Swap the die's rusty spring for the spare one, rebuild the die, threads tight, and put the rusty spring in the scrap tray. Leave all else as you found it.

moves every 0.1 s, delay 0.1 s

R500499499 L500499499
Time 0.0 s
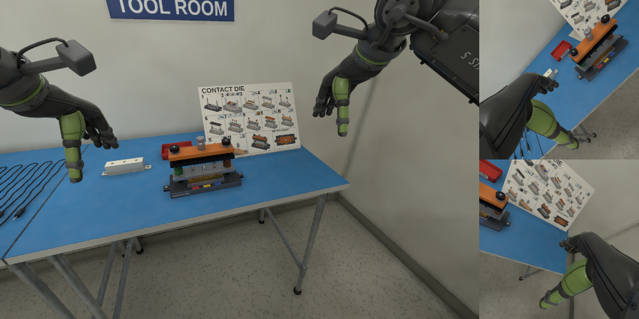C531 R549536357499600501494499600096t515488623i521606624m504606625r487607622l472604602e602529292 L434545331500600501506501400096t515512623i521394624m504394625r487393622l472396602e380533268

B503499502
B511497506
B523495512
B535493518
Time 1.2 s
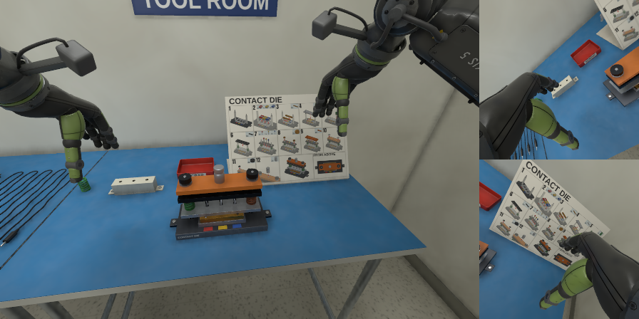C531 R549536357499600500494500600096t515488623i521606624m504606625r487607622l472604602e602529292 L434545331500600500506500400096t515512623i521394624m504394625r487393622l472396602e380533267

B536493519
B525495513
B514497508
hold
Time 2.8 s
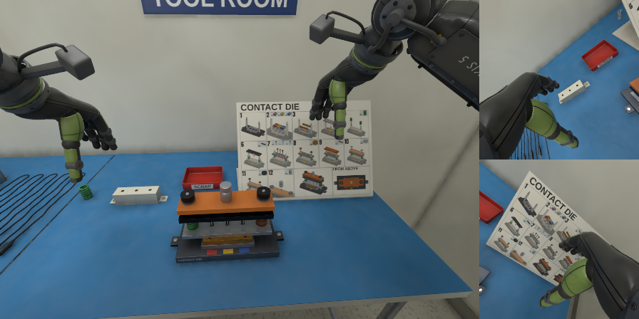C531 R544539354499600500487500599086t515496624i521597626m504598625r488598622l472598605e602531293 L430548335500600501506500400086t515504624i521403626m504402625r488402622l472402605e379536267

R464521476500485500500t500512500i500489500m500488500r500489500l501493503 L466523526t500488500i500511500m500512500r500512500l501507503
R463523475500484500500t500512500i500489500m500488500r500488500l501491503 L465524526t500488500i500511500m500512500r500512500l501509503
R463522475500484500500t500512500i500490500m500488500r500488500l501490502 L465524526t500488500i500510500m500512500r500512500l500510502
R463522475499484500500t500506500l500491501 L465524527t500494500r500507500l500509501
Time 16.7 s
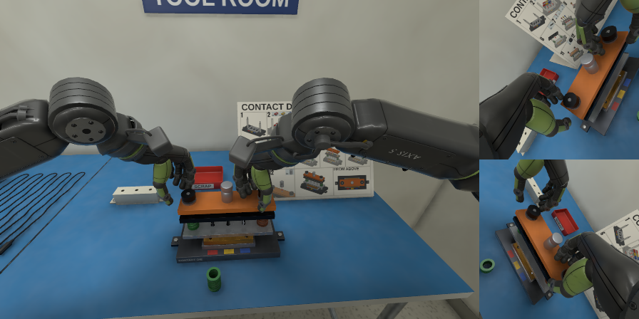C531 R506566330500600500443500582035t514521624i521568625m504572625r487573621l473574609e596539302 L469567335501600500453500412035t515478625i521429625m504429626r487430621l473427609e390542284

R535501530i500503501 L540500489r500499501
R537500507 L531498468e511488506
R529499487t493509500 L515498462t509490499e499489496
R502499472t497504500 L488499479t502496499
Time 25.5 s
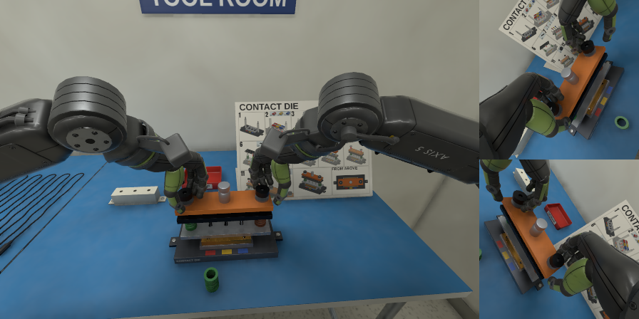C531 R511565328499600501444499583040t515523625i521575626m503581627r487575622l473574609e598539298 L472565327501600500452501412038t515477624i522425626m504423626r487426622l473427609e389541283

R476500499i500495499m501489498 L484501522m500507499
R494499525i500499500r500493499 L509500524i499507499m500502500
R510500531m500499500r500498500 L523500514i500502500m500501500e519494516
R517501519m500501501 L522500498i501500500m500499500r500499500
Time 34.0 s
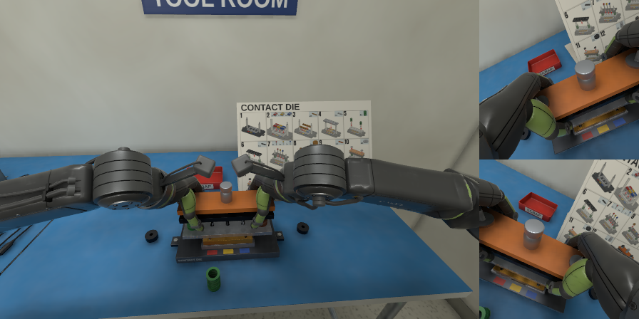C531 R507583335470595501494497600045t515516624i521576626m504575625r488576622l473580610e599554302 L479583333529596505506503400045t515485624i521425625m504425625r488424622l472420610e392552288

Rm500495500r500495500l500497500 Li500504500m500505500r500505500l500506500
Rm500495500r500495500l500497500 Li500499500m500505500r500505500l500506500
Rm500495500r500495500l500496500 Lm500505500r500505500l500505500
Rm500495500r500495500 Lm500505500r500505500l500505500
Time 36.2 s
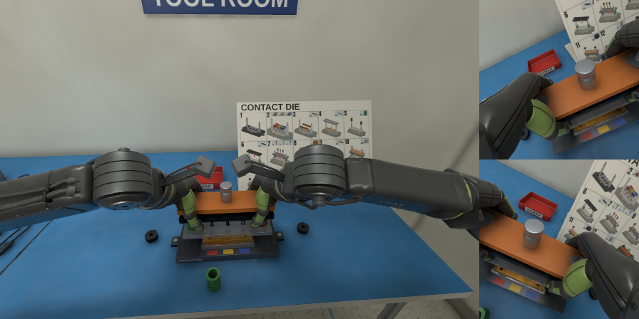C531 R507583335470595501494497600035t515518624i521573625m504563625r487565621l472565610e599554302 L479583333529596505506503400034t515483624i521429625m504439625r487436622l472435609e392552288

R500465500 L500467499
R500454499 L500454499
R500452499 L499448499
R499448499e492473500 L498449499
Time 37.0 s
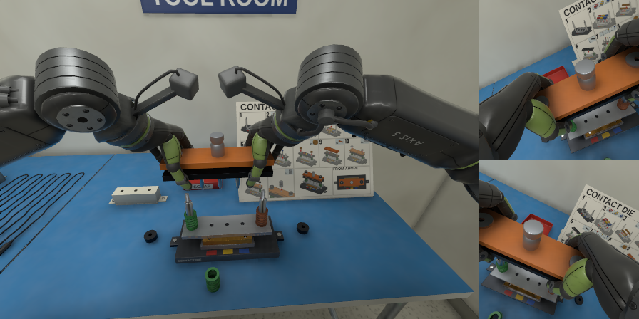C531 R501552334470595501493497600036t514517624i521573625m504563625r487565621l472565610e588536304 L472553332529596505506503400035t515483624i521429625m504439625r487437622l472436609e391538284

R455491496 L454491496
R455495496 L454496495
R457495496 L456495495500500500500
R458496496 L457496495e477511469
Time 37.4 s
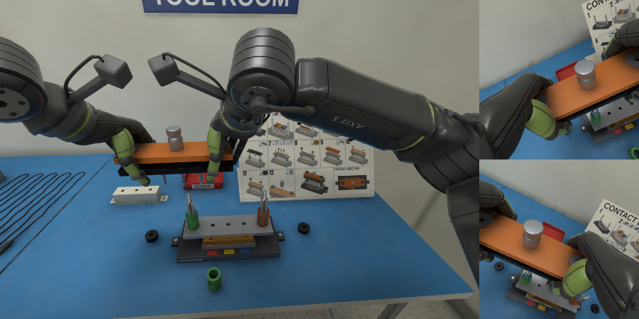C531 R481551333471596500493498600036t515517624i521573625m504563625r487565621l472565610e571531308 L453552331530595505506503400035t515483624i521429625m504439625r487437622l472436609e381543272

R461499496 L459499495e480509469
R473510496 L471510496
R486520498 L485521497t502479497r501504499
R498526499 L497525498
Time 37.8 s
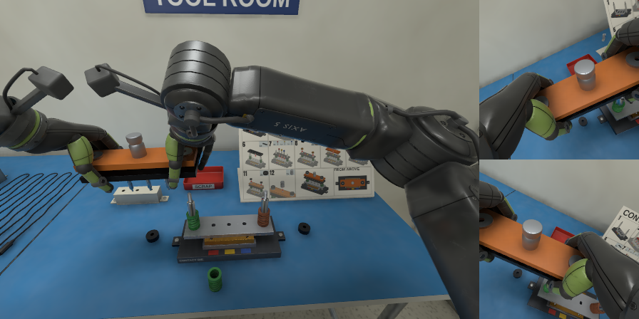C531 R468557332471596501493497600036t515517624i521573625m504563625r487565621l472565610e560532311 L440558330530595505506503400035t515483624i521429625m504439625r487437622l472436609e374549261

R503522499 L501522499
R503512498 L502511498
hold
hold
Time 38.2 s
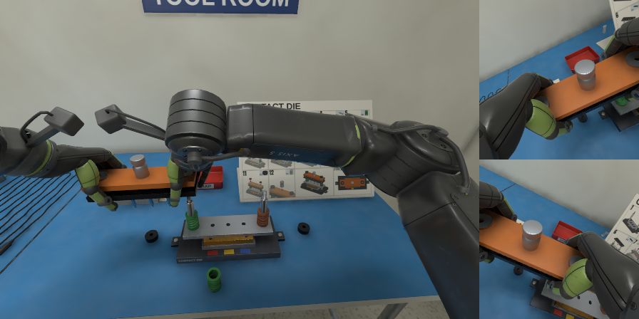C531 R468565332470595501493497600036t515517624i521573625m504563625r487565621l472565610e560536311 L439566330529596504506503400035t516483624i521429625m504439625r488437622l472436609e372551258

hold
hold
hold
R503496499 L502495499
hold
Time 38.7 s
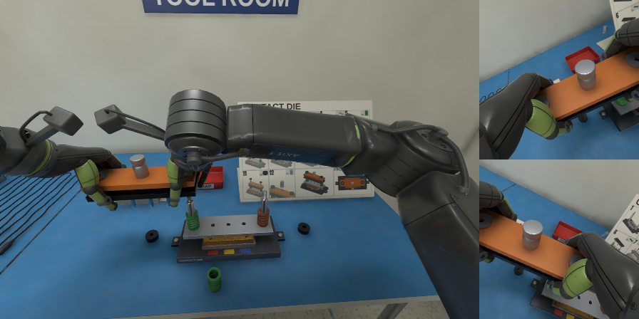C531 R468565332470595501493497600036t515517624i521573625m504563625r487565621l472565610e560536311 L439566330529595504506503400035t516484624i521429625m504439625r488437622l472436609e372551258

R503496498 L502495498
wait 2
Rt504522496m500495498 L501495499
R502499499 L501499499
R502506498500501500500 L501506498
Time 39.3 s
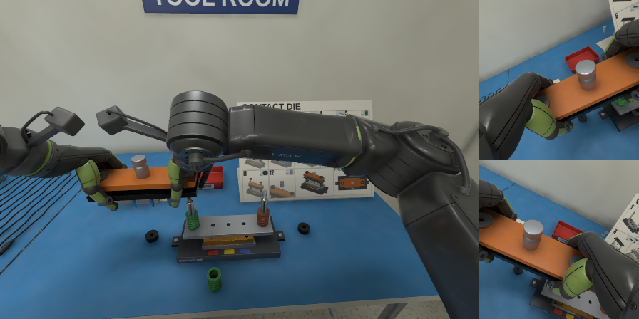C531 R468565332470595501493497600036t515517624i521573625m504563625r487565621l472565610e561536312 L440566330529596505506503400035t516484624i521429625m504439625r488437622l472436609e372552258

R502511498 L501510498499500501500
R501510498499501501500 L500510498
R501511498 L500510498
R502513498 L501513498
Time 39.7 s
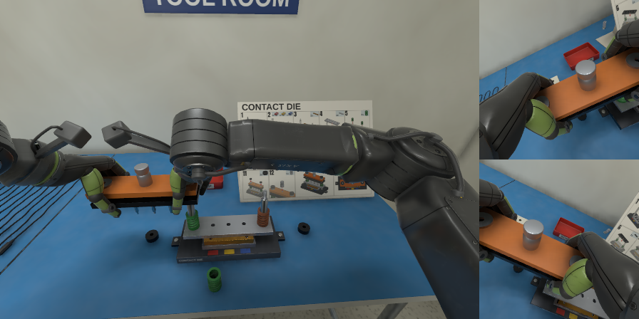C531 R468572332469595500494498600036t515517624i521573625m504563625r487565621l472565610e561540312 L439572330529596503506502400035t516484624i521429625m504439625r488437622l472436609e372554257

R502510498 L501510498
R502502499
hold
hold
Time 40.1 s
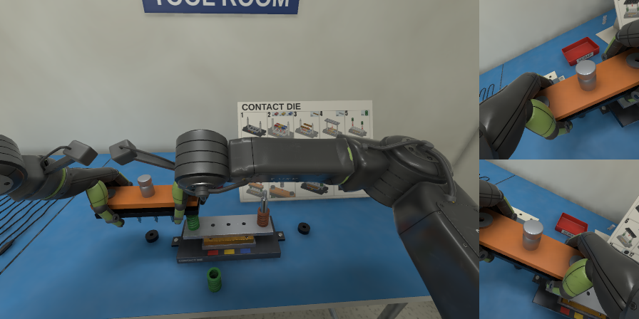C531 R468577331469595500494498600036t515517624i521573625m504563625r487565621l472565610e562542313 L439577330529596503506502400035t515484624i521429625m504439625r488437622l472436609e371555256

L501495499
hold
R502499499 L501500498t502478496i499508499m500506497r500503499
R502506499 L501506498
R502510499 L501510498
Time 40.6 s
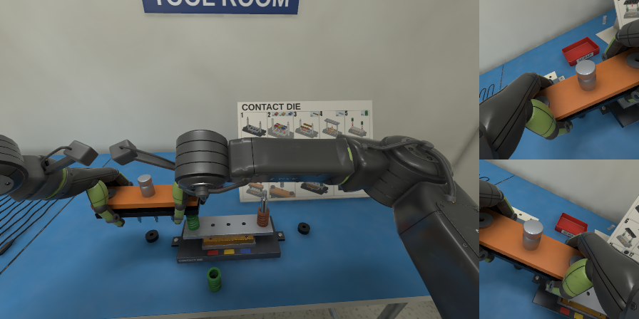C531 R468577332469595500494498600036t515517624i521573625m504563625r487565621l472565610e562542313 L439577330529596504506502400035t515483624i521428625m504439625r488437622l472436609e371555256

R502509499 L500509499
R502504499 L501504499
R502499499 L501499498
R502496498
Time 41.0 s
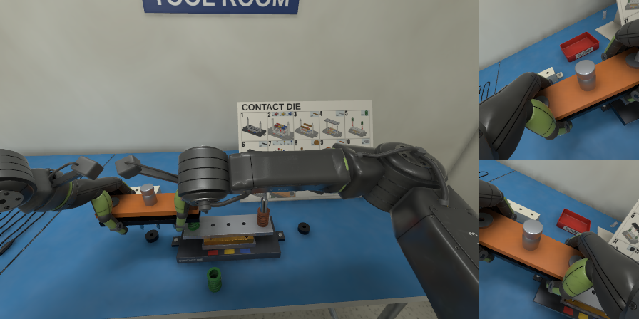C531 R468583332469595500494498600036t515517624i521573625m504563625r487565621l472565610e562545314 L440583330529596503505502400035t515483624i520428625m504438625r488436621l472436609e371557255

hold
Rt503520496i500491499
R501500499t501510499i500495500m500498500r500499500
Rt500499500i499500500m500501500r500501500
Rt500498500i500502500m500502500r500503500l500503500
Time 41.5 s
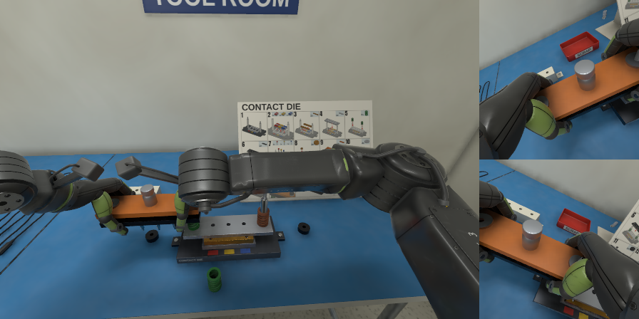C531 R468583332469595500494498600036t515517624i521573625m504563625r487565621l472565610e562545314 L440583330529596503505502400035t515483624i520428625m504438625r488436621l472436609e371557255

Rt500496500i500504500m500504500r500504500l500505500
Rt500495500i500507500m500515500r500514500l500513500
Ri500507500m500515500r500512500l500514500
Rt500499500i500502500m500510500
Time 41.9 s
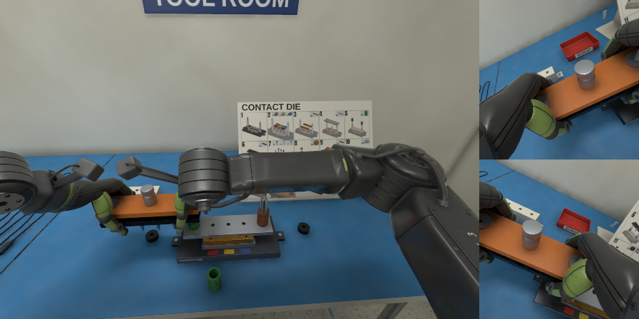C531 R468583332469595500495498600049t515512624i521579625m504573625r487575622l472574610e562545314 L439583330529596503506502400035t515483624i520428625m504438625r488436621l472436609e371557255

Rt500503500
R510498499
R524497500
R537495501500500499500
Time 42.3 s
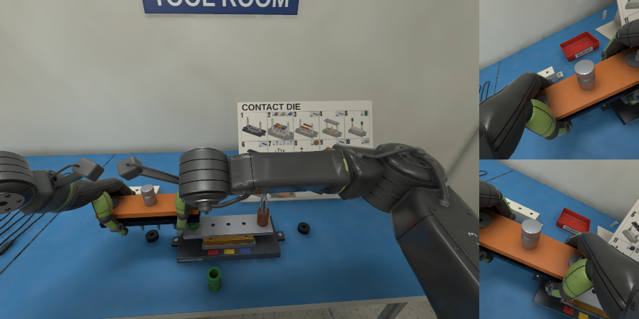C531 R470583332470595500495498600051t515513624i521580625m504579625r487580622l472581610e563545314 L440583330529596503506502400035t515483624i520428625m504438625r488436621l472436609e371557255

R545494501t500502500i500499500m500499500r500499500
R544492501500500495500t500504500r500494500l500495500
R540491501500499488500t501510499i500495499m500497499r500496500l500497500
R535490501500499484500t501517497i500491499m500495499
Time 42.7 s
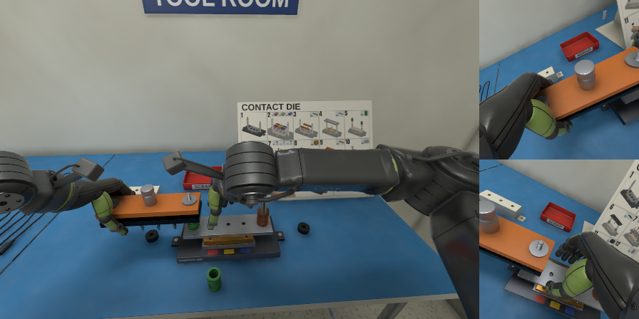C531 R487581333473596500495498600049t515515624i521579625m504578625r487578622l472580610e578545310 L439583330529596503506502400035t515483624i520428625m504438625r488436621l472436609e370557255

R534490500500500483500t500503500i500498500m500498500
R536494500500500486500t500507499i500495500m500496500
R538500500500500490500t499491502i500503501m500501501
R533506501500500495500
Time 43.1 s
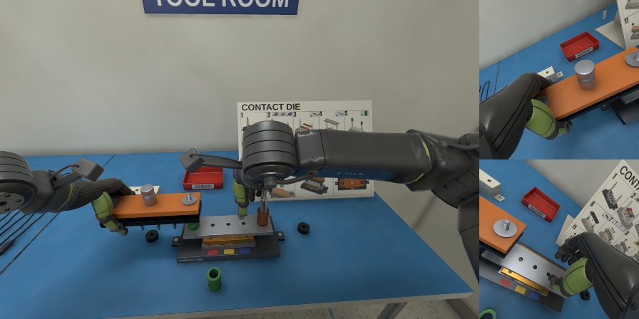C531 R503578334495600500494499600034t515525623i521574625m504575625r487576622l472578610e584538307 L439583330529596503506502400035t515483624i520428625m504438625r488436621l472436609e371557255

R522512500
R511512499t500497500i500501500
hold
R501500499
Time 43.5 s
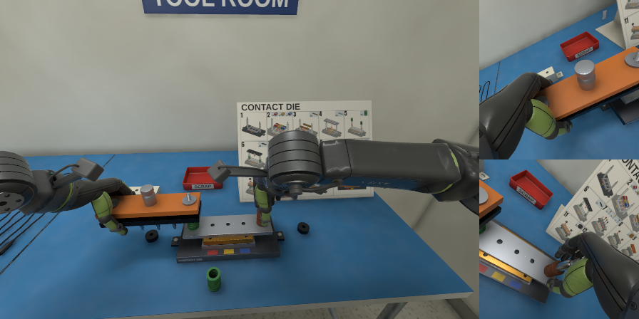C531 R513582334500600500494500600042t515519625i521575626m504576626r487576622l472578610e592541304 L439583330529596503506502400035t515483624i520428625m504438625r488436621l472436609e370557255

R501499499500500500500t500502500i500498500m500498500r500499500 Lm500505499
Rt500505500i500494500m500495500r500495500l500497500
Rm500495500
Rt500505500i500494500m500494500r500495500l500497500
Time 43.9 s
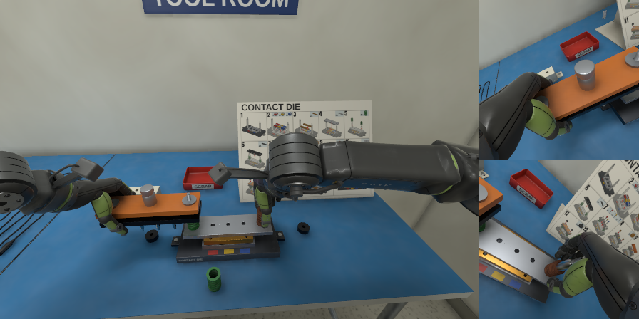C531 R513583334500600500494500600036t515521624i521572626m504573626r487573622l472577610e592541304 L439583330529596503506502400035t515483624i520428625m504438625r488436621l472436609e370557255

Rt500504500i500494500m500494500r500495500l500497500
Rt500504500i500494500m500494500r500495500l500496500
Rt500504500i500494500m500494500r500495500
Rt500504500i500494500m500494500r500495500l500496500
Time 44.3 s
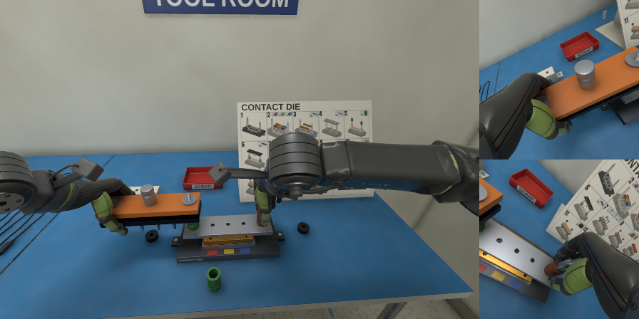C531 R513583334500600500494500600026t515526624i521566626m504566626r487568622l472573610e592541304 L439583330529596503506502400035t515483624i520428625m504438625r488436621l472436609e370557255

Rt500505500i500499500m500494500r500495500l500495500
Rt500504499i500496499m500499499r500492500l500490500
Rt501512497i500492497m500498498l500489500
Rt501518494i500489496m500496497
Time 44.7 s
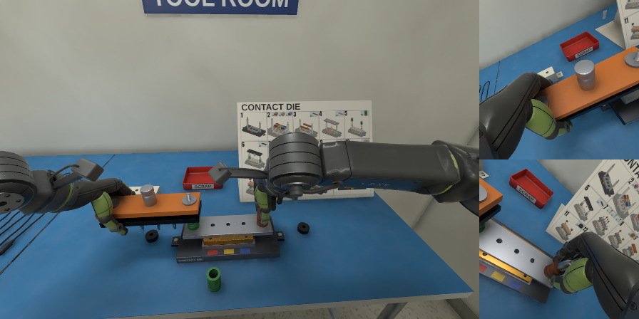C531 R513583334500600500494500600021t515527625i521564626m504563626r487559622l472564610e592541304 L439583330529596503505502400035t515483624i520428625m504438625r488436621l472436609e370557255

Rt501514496i500491497
R501498499i499491497m500494498r500499500l501498499
Ri499490497
Rt502513496
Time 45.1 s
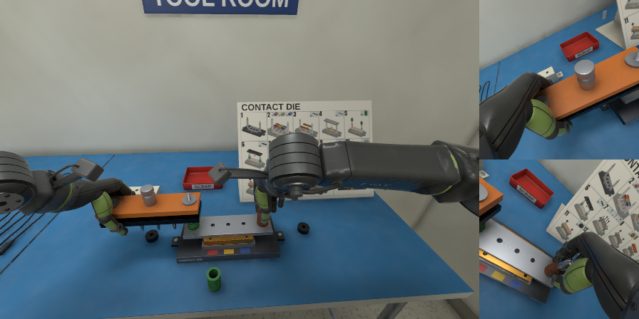C531 R513583334500600500494500600019t515529624i521563625m504563625r487556622l473558609e592541304 L439583330529596503505502400035t515483624i520428625m504438625r488436621l472436609e370557255

Rt502514496
Rt502515496
R501490499i499490497
R501476499t501516495
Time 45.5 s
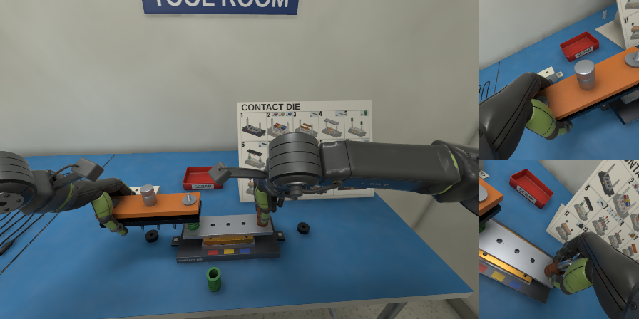C531 R513582334500600500494500600019t515529624i521562625m504563625r487556622l473558609e592541304 L439583330529596503506502400035t515483624i520428625m504438625r488436621l472436609e370557255

R501463499i499489497
R501456499
R501453499t502518494i500488496m501493497
R501453499t502519494i500487496
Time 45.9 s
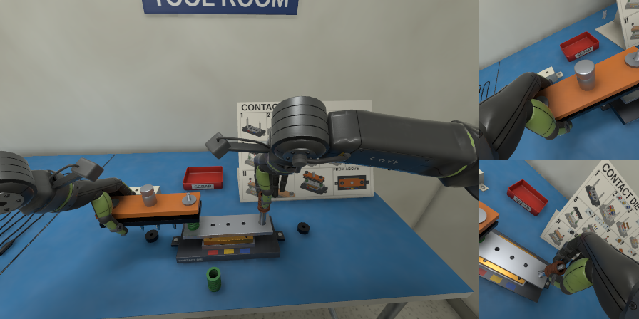C531 R513569334500600500494500600018t515529624i521563626m504563625r487556622l473558609e591535303 L439583330529596503505502400035t515483624i520428625m504438625r488436621l472436609e370557255

R494464506i499487496
R482480516
R473498525
R467511530
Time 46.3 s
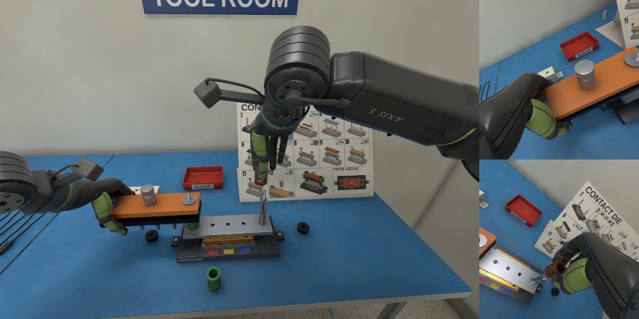C531 R507554339500600500494500600018t515529624i521562626m504563625r487556622l473558609e581528304 L439583330529596504506502400035t515483624i520428625m504438625r488436621l472436609e370557255

R467523530
R470533526
R473538524
R474540523 Li501509498m500507497
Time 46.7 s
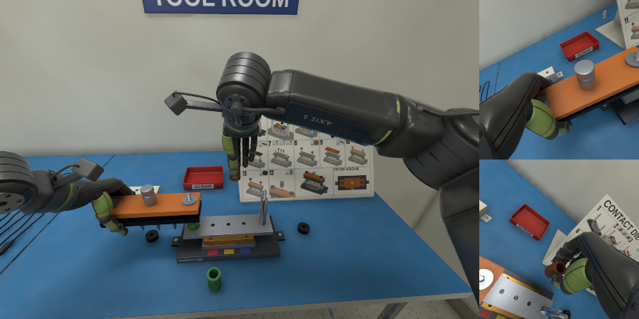C531 R495563350500600499494501600018t515529624i521562626m504563625r487556622l473558609e571531309 L439583330529596503505502400035t515483624i520428625m504438625r488436621l472436609e371557255

R474540523
R474541523
R477538520
R483534515
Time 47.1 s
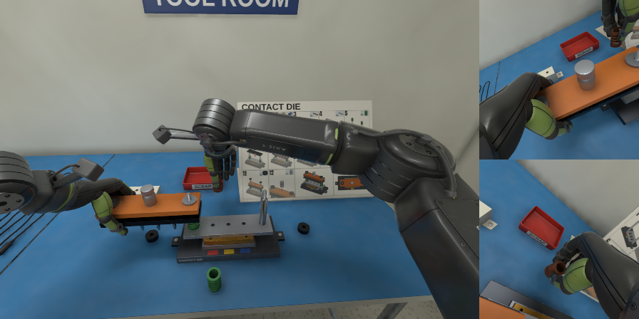C531 R481583362500600499494501600018t515529624i521562626m504563625r487556622l473558609e556542313 L439583330529596503506502400035t515483624i521428625m503439625r488436621l472436609e371557255

R490529509
R495525504t502518495i500488496m500493498
R499516501t501509498i500494498m500497499
R500506499t500499500i500501500m500501500 Lm501505499
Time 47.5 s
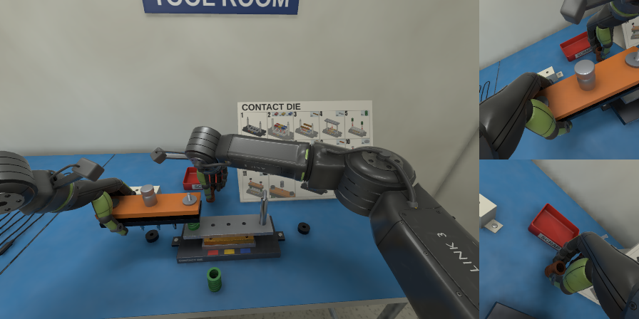C531 R477596366500600500494500600018t515529624i521562626m504563626r487556622l473558609e552548314 L440583330529596503506502400035t515483624i521428625m503439625r488436621l472436609e371557255

Rt500498500i499503500m500502500r500503500l500503500
Rt500496500i499504500m500504500r500505500l500505500
Rt500492500i500511500m500509500r500514500l499511501 Lm500506498
Ri500509500r500511500l500511501
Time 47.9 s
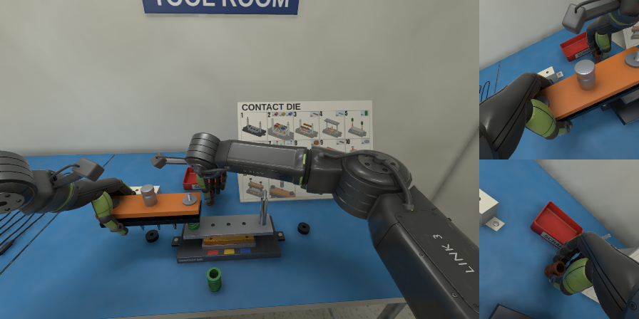C531 R477596366500600500494500600025t515526624i521566626m504566626r487560622l473561609e552548314 L440583330529596503506502400035t515483624i521428625m504438626r488436621l472436609e371557255

Rt500496500i500505500m500505500r500511500l500511500
Rl500507500
Rt500501500
hold
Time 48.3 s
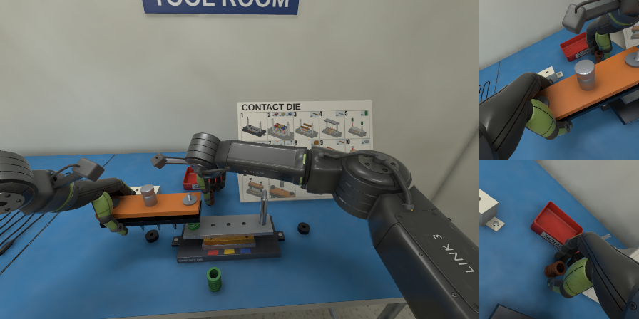C531 R477597366500600500494500600037t515520624i521573626m504573626r487573622l472574610e552548314 L440583330529596503506502400035t515483624i521428625m503438626r488436621l472436609e371557255

hold
R502482499t500496500i500504499m500504499r500504500l500504500
R502465497
R503454489m500503500
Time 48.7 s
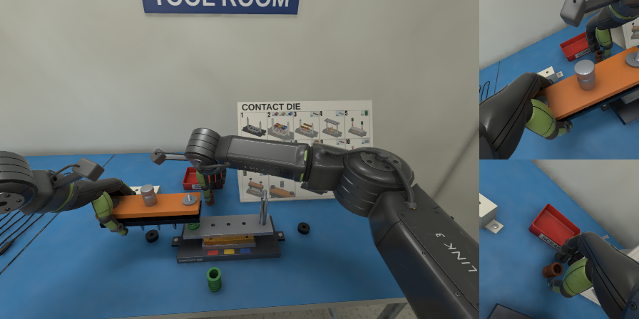C531 R477590366500600500494500600042t515518624i521575625m504575625r487576622l472577610e552545314 L440583330529596503506502400035t515483624i521428625m503438625r488436621l472436609e371557255

R504452481i500501500
R505452476
R506454472
R507457468
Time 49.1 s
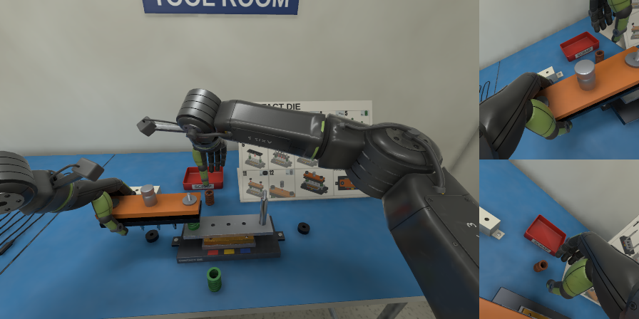C531 R479570356500600500494500600044t515517624i521577625m504576625r487577622l472578610e555534311 L440583330529596503506502400035t515483624i521428625m503438625r488436621l472436609e371557255

R507463463
R508475457
R510486451
R511493448e511482491
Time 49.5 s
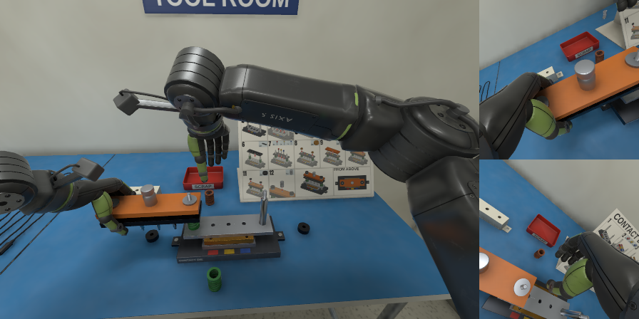C531 R482558338500600500494500600044t515517624i521576625m504576625r487577622l472578610e560526308 L440583330529596503506502400035t515483624i521428625m503438625r488436621l472436609e371557255

R511498448e511474486
R510505448e508475485
R509512451e504485491
R508527461 Lt502478495i499509499m501507497r501503500
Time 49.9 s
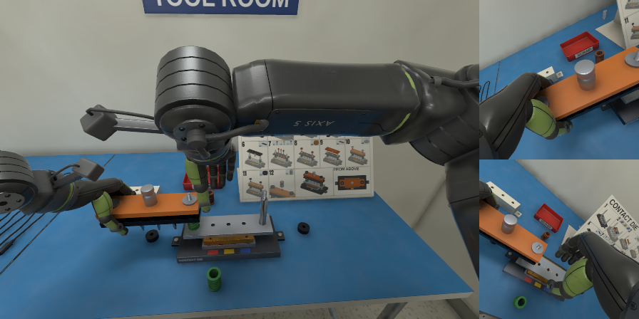C531 R485560317500600501494499600044t515517624i521576625m504576625r487577622l472578610e564517303 L439583330529596503506502400035t515483624i521428625m503438625r488436621l472436609e371557255

R506540473
R504547482
R503546487
R502539491
